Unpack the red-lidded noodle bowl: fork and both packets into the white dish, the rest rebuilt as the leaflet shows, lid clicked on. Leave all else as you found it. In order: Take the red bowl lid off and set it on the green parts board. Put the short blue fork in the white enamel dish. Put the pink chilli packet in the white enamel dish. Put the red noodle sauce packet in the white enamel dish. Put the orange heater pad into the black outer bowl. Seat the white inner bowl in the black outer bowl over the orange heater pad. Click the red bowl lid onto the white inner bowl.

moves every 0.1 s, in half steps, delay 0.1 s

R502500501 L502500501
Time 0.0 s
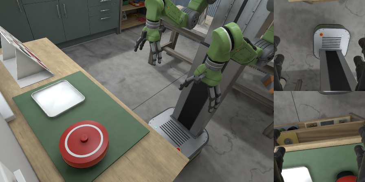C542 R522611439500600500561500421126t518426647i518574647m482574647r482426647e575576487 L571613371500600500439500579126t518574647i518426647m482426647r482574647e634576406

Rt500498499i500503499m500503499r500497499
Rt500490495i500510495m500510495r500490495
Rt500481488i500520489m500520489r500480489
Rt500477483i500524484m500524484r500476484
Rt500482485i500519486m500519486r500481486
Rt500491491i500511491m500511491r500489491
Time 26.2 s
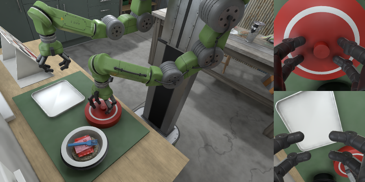C542 R413627415500600500588500548034t518471631i518522631m482522631r482478631e476586455 L471658387500600500591501458052t518537646i518469647m482463646r482535646e546610399

Rt500505500 L503492500i500502500m500508500r500497500
Rt500502499i500499499 Li500503500r500493500
Rt500504499i500495498m500495498r500505498 Li500503500
Rt500502500i500500499m500499500r500500499 Lm500502500r500495500
Rt500502500i500498499m500498499r500502499
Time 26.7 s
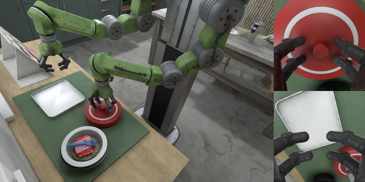C542 R413627415500600500588500548024t518478630i518518630m482518630r482482630e476586455 L471657387500600500591500457045t518530647i518469647m482469646r482532646e546609399

Rt500502501i500503501m500502501r500498501
Ri500502501
Rt500501500
hold
R506498500
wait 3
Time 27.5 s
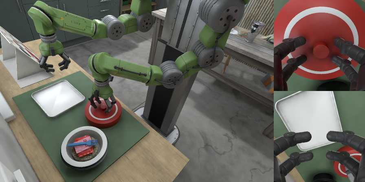C542 R414627415499600500588501548022t518481631i518519631m482518631r482482630e476586455 L471657387500600500591500458045t518530647i518470647m482469646r482530646e546609399

L503476500
L507450496
L517430485
R504498498500498500500 L526420472
R514502483500492500500 L537418452500506500500
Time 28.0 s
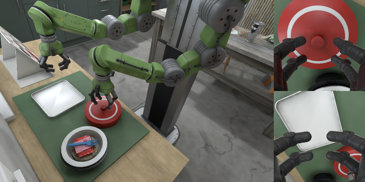C542 R413627415500600500588500548022t518481631i518519631m482518631r482482630e476586455 L473646385499600500591501457044t518530647i518470647m482470646r482530646e546606399

R526504461500482500500 L545426435500516500500
R541508437500470500500 L549450411500536497500
R550512418500462500500 L548474391500554497500
R555516407500458500500 L546490381499564499500
R560516402500456500500 L546494381499564499500
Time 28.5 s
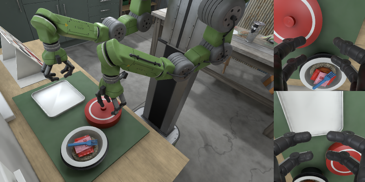C542 R422630401500600500574500567022t518481631i518519631m482519631r482482630e478587451 L484633364499600501574501433044t518530647i518470647m482470646r482530646e551595394

R560514402500454500500 L546496381499564499500
R561514404497454500500 L546494381497564500500
R561516404497456500500 L546494381497562500500e496468455
R560516402497456500500 L546494381497560500500e493468449
R561516401497454500500 L544496387497560500500e490472447
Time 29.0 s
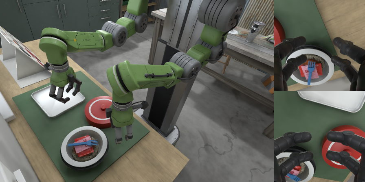C542 R438634375500600501542499591022t518481631i518519631m482519631r482482630e480587439 L496632334500600501527501404044t518530647i518470647m482470646r482530646e552589385

R561516401497454500500 L541498398497560500500e492478448
R560514402497456500500 L532496417497548500500e495478456
R558514404497456500500 L524496440499534501500
R557514408497456500500 L515496470499518501500
R552512417497460500500
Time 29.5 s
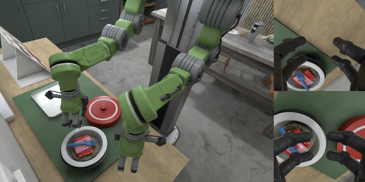C542 R454639349500600501502499600022t518481631i518519631m482519631r482482630e482583422 L504631312500600502485502401044t518530647i518470647m482470646r482530646e550582373

R542508435497468500500 L501498501
R529506455497478500500
R514502477497488500500
R503500494
hold
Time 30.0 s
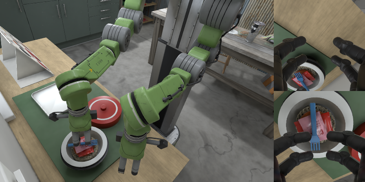C542 R462641336500600501480499598022t518481631i518519631m482519631r482482630e485577409 L505631311499600501484501401044t518530647i518470647m482470646r482530646e550582372

hold
hold
hold
R499498504 L500498503
R497498506 L499498504
hold
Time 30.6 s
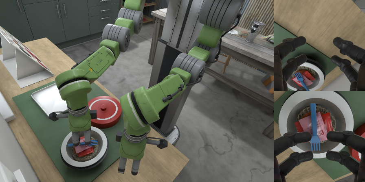C542 R461641336500600501481499598022t518481631i518519631m482519631r482482630e485577410 L504631311500600501484501401044t518530647i518470647m482470646r482530646e550582372

hold
hold
R486512492
R471528484497498500500
R471536484
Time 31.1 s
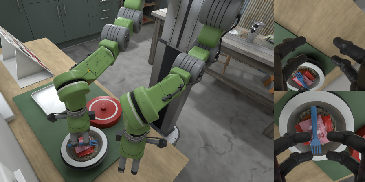C542 R459643335500600501481499598022t518481631i518519631m482519631r482482630e484577409 L504631311499600501484501401044t518530647i518470647m482470646r482530646e550582372

R480534489
R490532496
R499528501
R502518504
hold
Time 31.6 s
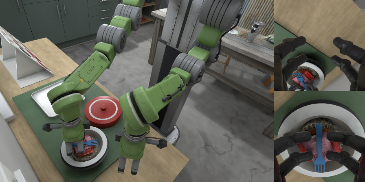C542 R456652332500600500480500598022t518481631i518519631m482519631r482482630e481576405 L504631311499600501484501401044t518530647i518470647m482470646r482530646e550582372

hold
Rt500503500i500497500m500497500r500503500
Rt500506500i500495500m500495500r500505500
Ri500495500m500495500
Rt500504500i500495500m500495500r500505500
Rt500503500i500495500m500495500r500505500
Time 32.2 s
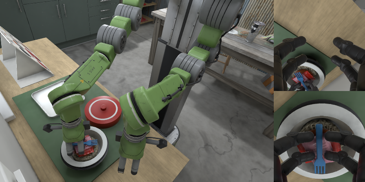C542 R456652332500600500480500598013t518486631i518515631m482515631r482485630e481576405 L504631311500600501484501401044t518530647i518470647m482470646r482530646e550582372

Rt500503500i500495500m500495500r500505500
Rt500503500i500495500m500498500r500502500
Rt500500499i500498498m500497498r500502498
Rt500502497i500495496m500494496r500505496
hold
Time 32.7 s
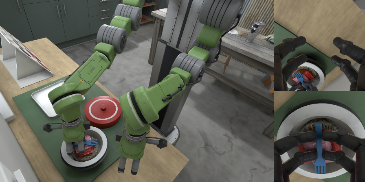C542 R456652332500600499480500598006t518488631i518511631m482511631r482488631e481576405 L504631311500600501484501401044t518530647i518470647m482470646r482530646e550582372

R500496503i500496498r500505498
R500490503t500502499m500496498
R502482504
R502474504
R502470504
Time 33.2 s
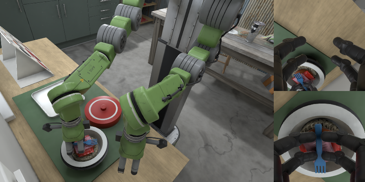C542 R456650332500600499480501598006t518488630i518510630m482510630r482489630e481576405 L504631311500600501484501401044t518530647i518470647m482470646r482530646e550582372

R500466503
R500466506
R500476506
hold
hold
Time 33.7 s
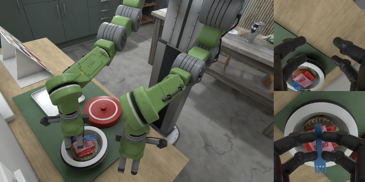C542 R456643332500600499480501598006t518488630i518510630m482510630r482489630e481574406 L504631311500600501484501401044t518530647i518470647m482470646r482530646e550582372

hold
R491496519500514500500
R480494539500530500500
R468494560500546500500
R460494575500558500500
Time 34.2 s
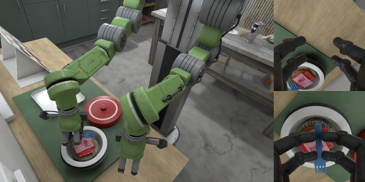C542 R453642337500600499494501600006t518488630i518510630m482510630r482489630e481577409 L504631311499600501484501401044t518530647i518470647m482470646r482530646e550582372

R456494582501564499500
R454494583501568499500
R451496583501570499500
R450498588501570499500
R450498588501568499500
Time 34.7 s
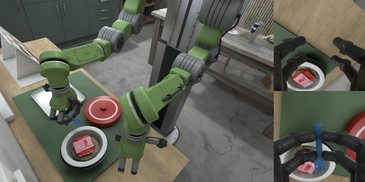C542 R441641357500600499551501586006t518488630i518510630m482510630r482489630e478587424 L504631311500600501484501401044t518530647i518470647m482470646r482530646e550582372

R451500586503568500500
R451504586503570500500
R451508586501570499500i500497499r500505497
R451512586501568499500e490516543
R451516586503568500500e490516540
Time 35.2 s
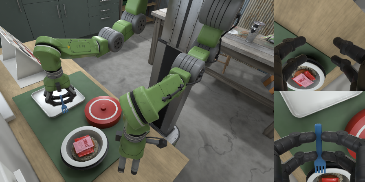C542 R428642379500600499591500540006t518488630i518510630m482510630r482489630e476593438 L504631311500600501484501401044t518530647i518470647m482470646r482530646e550582372

R453516585503568500500e491516538
R453516585501568499500e491516536
R451512583500568500500t500501500
R453510585501568501500
R456510582503570500500i500497498
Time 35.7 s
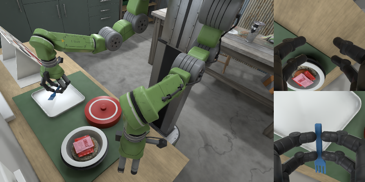C542 R415646401500600499598499480005t518489630i518510630m482511630r482489630e474598448 L504631311500600501484501401044t518530647i518470647m482470646r482530646e550582372

R457512578501568499500r500505497
R462520566500558500500t500501499
R470536555501546501500
R483558536501528501500
R492576520i500498499
